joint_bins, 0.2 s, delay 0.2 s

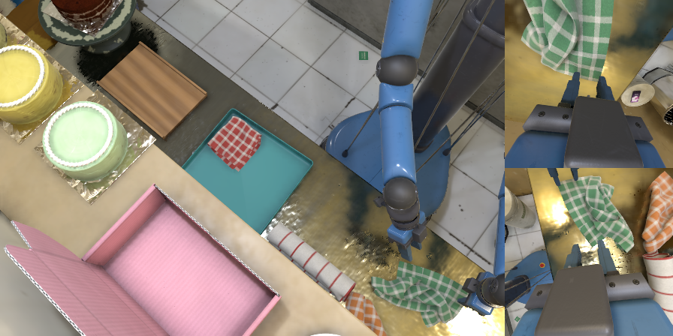R joints -39 25 69 21 -67 -56, 499 224 920, 13 53 -83, 99 -1 15, 33. L joints 26 14 81 0 -94 -107, 477 412 860, 0 0 -100, -99 -17 0, 34. Torso joints 776. Base. Camera 863 78 2078, -20 -26 -94, -69 73 -5

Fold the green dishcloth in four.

128 128 128 128 128 128 90 128 129 123 128 132 128 93 128 128 128 128
